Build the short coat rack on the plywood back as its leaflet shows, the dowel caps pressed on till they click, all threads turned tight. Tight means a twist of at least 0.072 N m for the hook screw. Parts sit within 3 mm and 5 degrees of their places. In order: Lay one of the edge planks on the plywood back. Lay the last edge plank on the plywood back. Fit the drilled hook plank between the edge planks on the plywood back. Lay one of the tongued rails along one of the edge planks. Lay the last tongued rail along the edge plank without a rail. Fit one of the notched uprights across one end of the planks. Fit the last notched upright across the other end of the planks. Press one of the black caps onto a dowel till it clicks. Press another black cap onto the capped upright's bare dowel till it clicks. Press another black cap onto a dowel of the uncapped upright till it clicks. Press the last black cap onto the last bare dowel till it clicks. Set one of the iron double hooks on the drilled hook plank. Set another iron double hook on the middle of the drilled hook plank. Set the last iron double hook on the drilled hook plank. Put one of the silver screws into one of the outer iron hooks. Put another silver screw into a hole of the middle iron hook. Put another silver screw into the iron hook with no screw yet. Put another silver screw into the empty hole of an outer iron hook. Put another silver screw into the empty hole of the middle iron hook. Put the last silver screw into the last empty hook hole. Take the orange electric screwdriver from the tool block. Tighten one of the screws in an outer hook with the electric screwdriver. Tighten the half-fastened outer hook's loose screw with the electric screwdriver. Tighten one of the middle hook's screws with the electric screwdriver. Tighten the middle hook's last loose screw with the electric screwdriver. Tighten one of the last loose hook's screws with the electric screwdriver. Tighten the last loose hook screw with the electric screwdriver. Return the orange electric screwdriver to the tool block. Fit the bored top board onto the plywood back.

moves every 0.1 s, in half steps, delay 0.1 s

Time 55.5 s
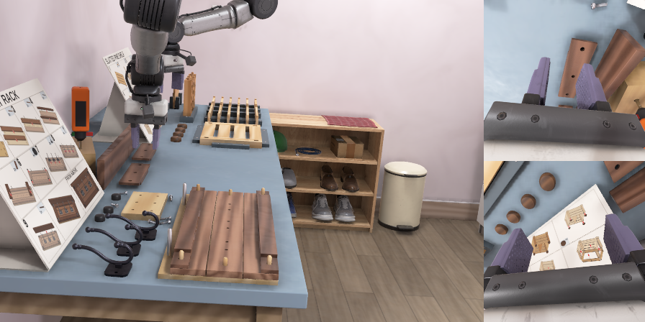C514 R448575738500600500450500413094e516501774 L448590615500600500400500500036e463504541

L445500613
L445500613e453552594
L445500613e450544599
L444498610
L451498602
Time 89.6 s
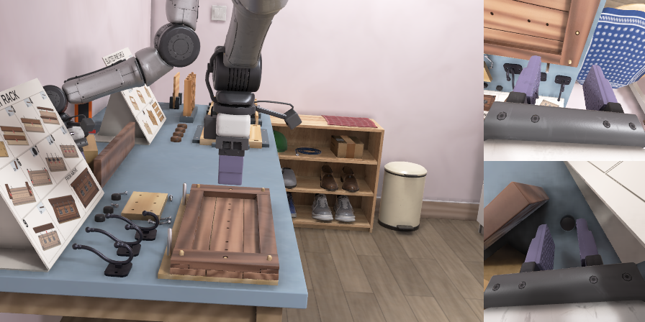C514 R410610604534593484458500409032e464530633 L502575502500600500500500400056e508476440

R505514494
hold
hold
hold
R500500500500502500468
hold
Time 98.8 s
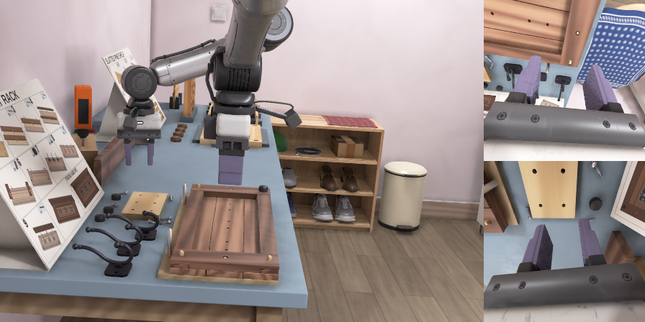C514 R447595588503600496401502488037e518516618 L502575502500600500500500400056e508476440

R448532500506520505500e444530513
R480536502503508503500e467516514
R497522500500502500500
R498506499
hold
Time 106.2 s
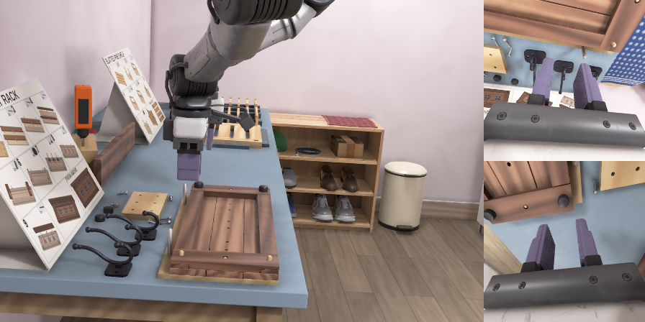C514 R484582593500600500400500501031e545493628 L481581523500600500500500400029e506498455

R486474588e504490566 L418524582
R485494599e495498577 L419524581
R482502602e490500580 L419524581
R482502602e486496582 L419524581
R483500601e485492584 L417524580
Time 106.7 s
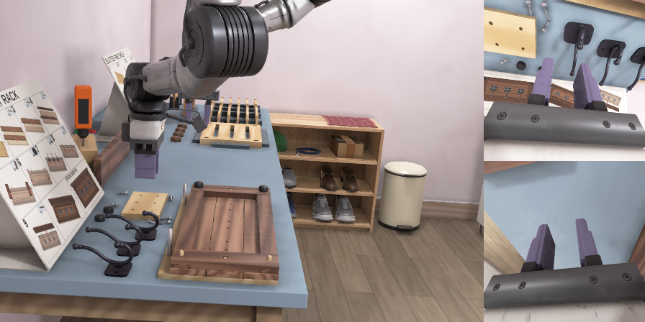C514 R480575617500600500400500501031e546490647 L459588545500600500500500400029e496518477

R485500599501500498500e484488581 L422528578
R485500592e482486574 L431534567
R487500581 L446540552
R491500558 L470544530
R494500535 L491536511
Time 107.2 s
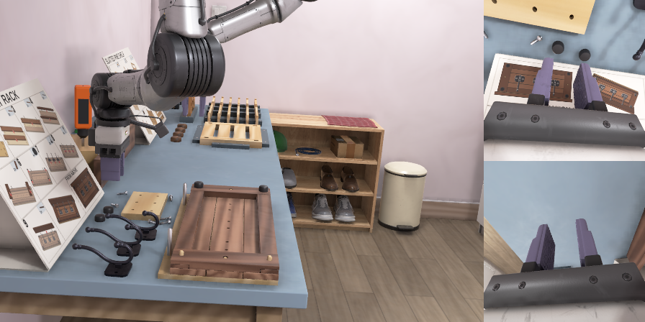C514 R476575642500600500400500500031e541487667 L439597565500600500500500400029e481528498

R498502514 L498518499
hold
hold
hold
L502516501
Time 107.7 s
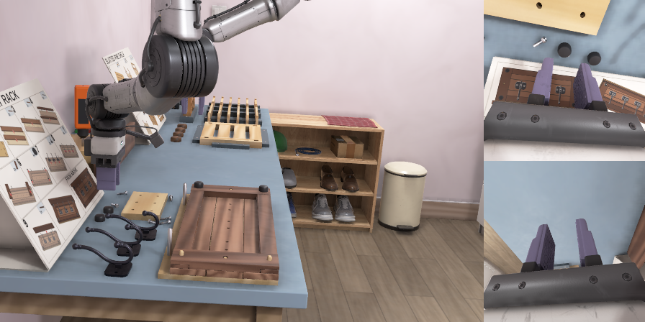C514 R475575647500600500400500501031e540486671 L437602566500600500500500400029e479529501

L500534500
L500548500
L500552500
L500544500
L498530499
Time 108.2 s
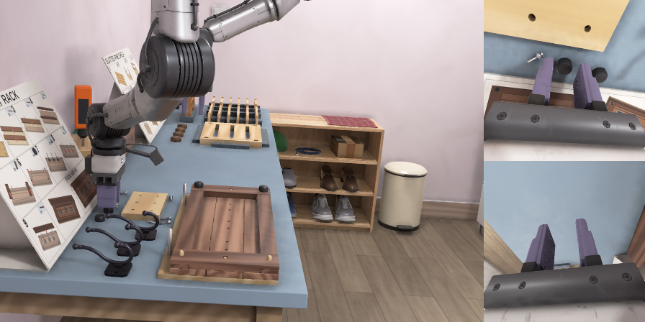C514 R475575647500600500400500501031e540486671 L438613566500600500500500400029e478529504

L498514499
hold
hold
L500500500500500500471
hold
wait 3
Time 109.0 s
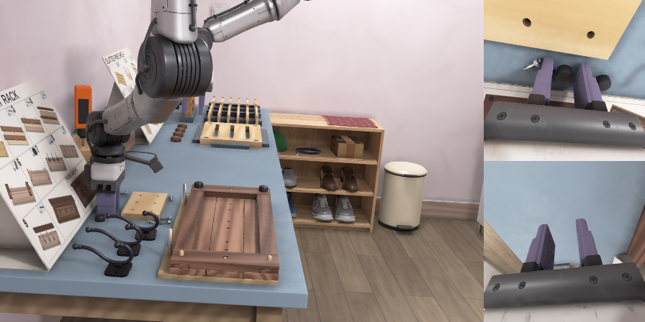C514 R475575647500600500400500501031e540486671 L437616566500600500500500400029e477530506

hold
L500496500
L500478500e500500487
L504458498e506498477
L512434489
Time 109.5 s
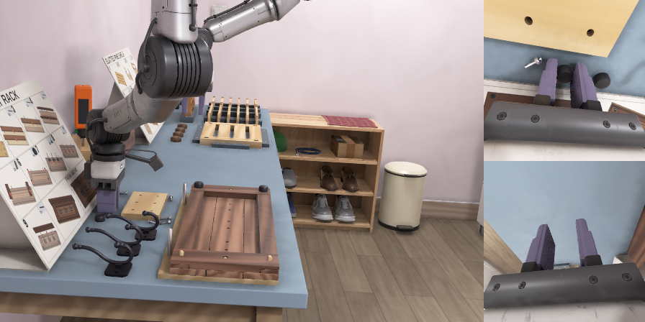C514 R475575647500600500400500501031e540486671 L437614566500600500500500400021e477530505

L526422478
L553446456
L577480434
L591498423
L591502423e554458423
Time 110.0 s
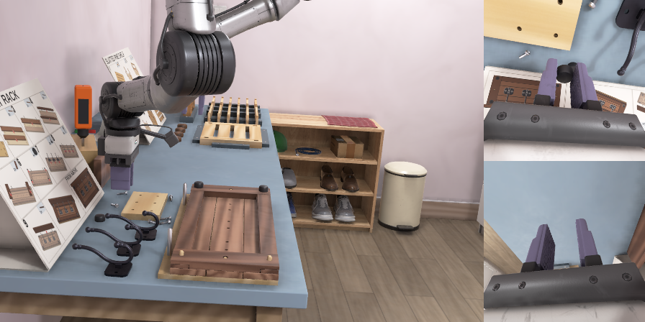C514 R475575647500600500400500501031e540486671 L448599557500600500500500400021e488525490

L590502424
L588500423
L590500424
L590500424
L588500423
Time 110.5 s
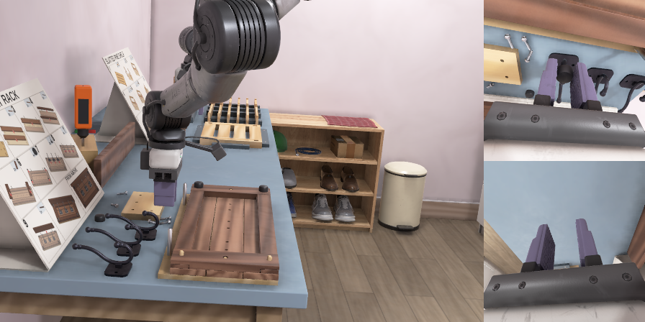C514 R475575647500600500400500501031e540486671 L473600535500600500500500400021e503512471

L588500423e528444445
L590500424
L590500424
L590500424
L588500423
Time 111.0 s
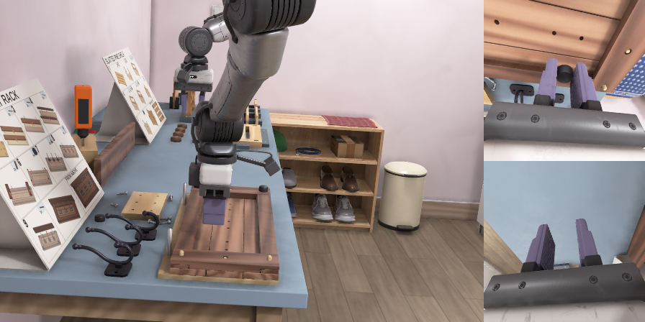C514 R475575647500600500400500501031e540486671 L498600514500600500500500400021e512496457

L586500426
L579502433e518462484
L554514454
L528526476
L511520493
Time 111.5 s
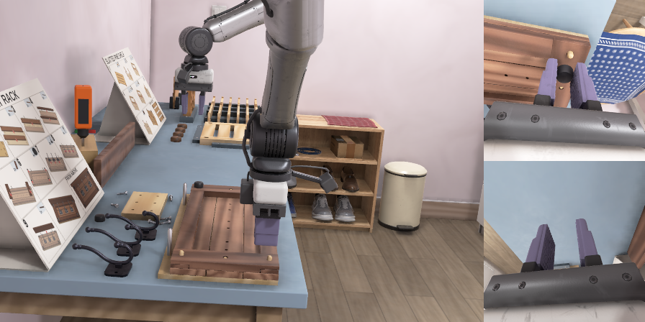C514 R475575647500600500400500501031e540486671 L519601496500600500500500400021e518486452

L503506497
hold
hold
L499506502
L499514502
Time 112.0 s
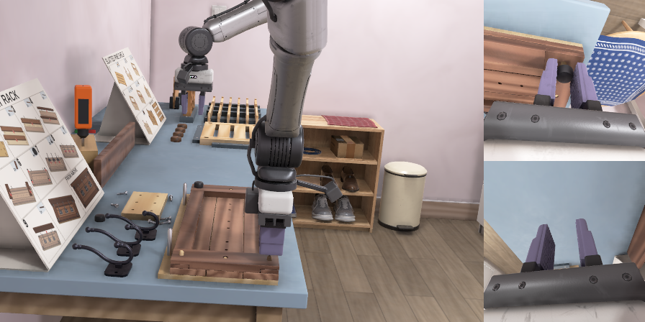C514 R475575647500600500400500501031e540486671 L521603495500600500500500400021e518487453

L499518502
L500516500
L500512500
L500510500
L500510500
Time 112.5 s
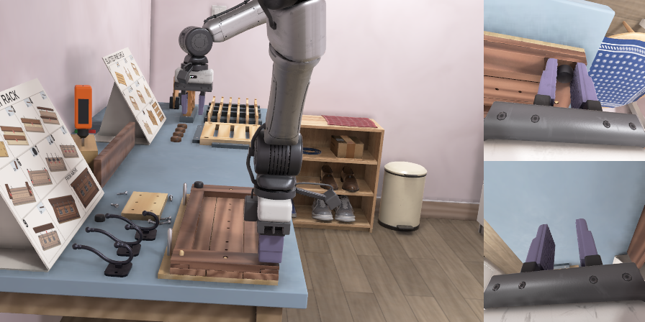C514 R475575647500600500400500501031e540486671 L521607495500600500500500400021e519489456

L500508500
L500504500
L500498500
L500496500
hold
hold
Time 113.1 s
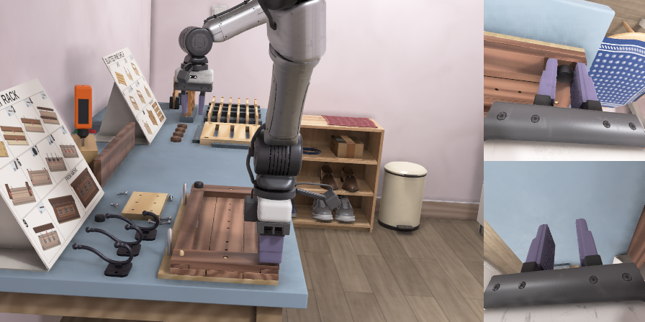C514 R475575647500600500400500501031e540486671 L521607495500600500500500400021e519489455

L500500500
hold
R500500500
hold
L500500500500500500515
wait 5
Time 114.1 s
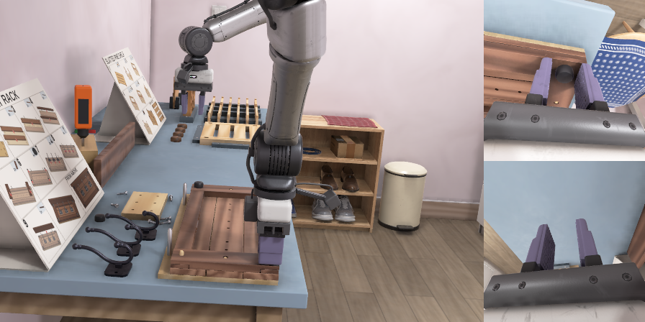C514 R475575647500600500400500501031e540486671 L521607495500600500500500400036e519489456

L500492500
L500470500
L489454507
L463450526
L432458547
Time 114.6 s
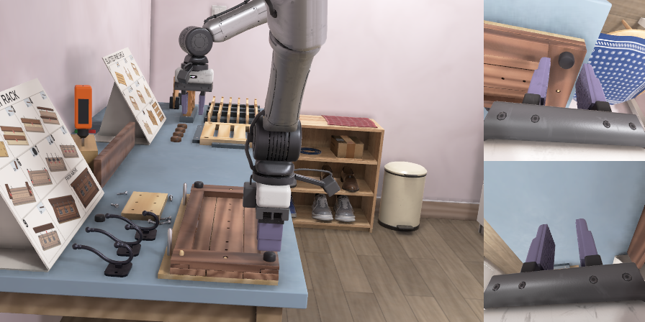C514 R475575647500600500400500501031e540486671 L519600496500600500500500400036e519485452

L412478562
L402496567e464548514
L400502570e462558523
L398502568
L401500568
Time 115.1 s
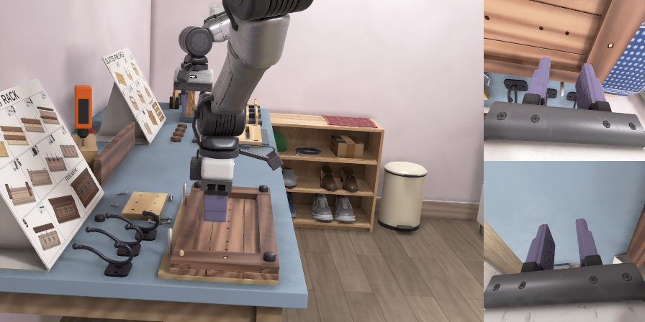C514 R475575647500600500400500501031e541486671 L494596513500600500500500400036e511493453

L400500570
L401500568
L401500568e452560551
L401500568e447558554
L399500567e444556560
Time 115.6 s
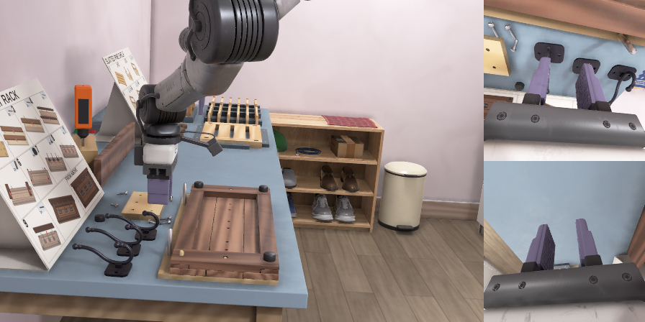C514 R475575647500600500400500501031e541486671 L466596532500600500500500400036e500510466

L401500568e440552565
L402502567
L408508563
L425516552
L454530530
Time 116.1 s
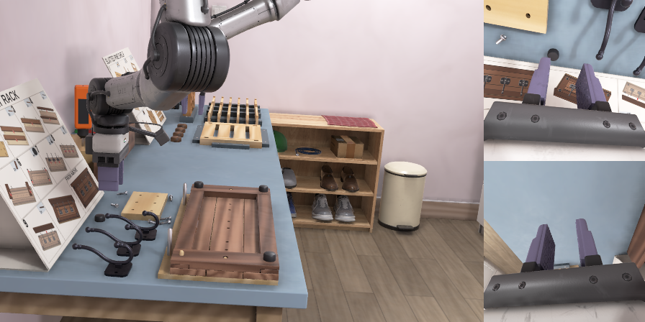C514 R475575647500600500400500501031e541486671 L440597550500600500500500400036e484524484

L484534510
L496518502
L500504500
L500500500500500500500
hold
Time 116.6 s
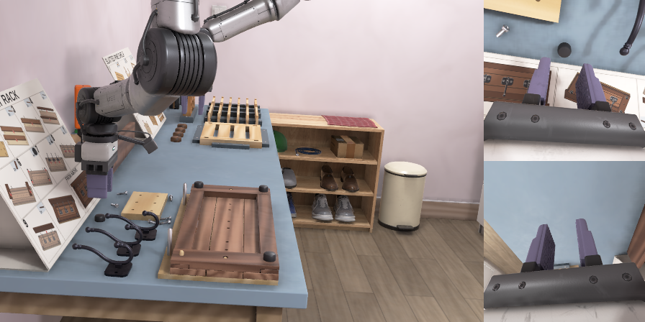C514 R475575647500600500400500501031e540486671 L436602553500600500500500400036e479526490

L500506500
L500520500
L500536500
L500550500
L500552500
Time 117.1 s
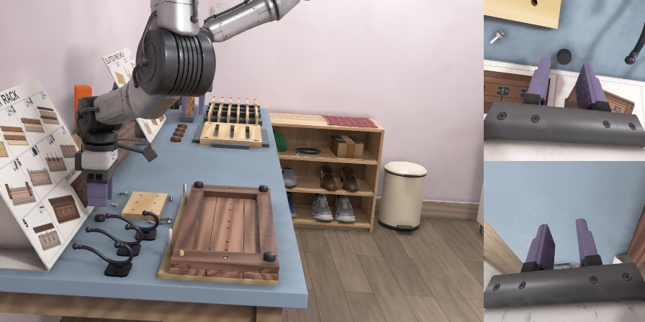C514 R475575647500600500400500501031e540486671 L436608553500600500500500400036e478527492

L500540500
L500524500
L500510500
L500502500
hold
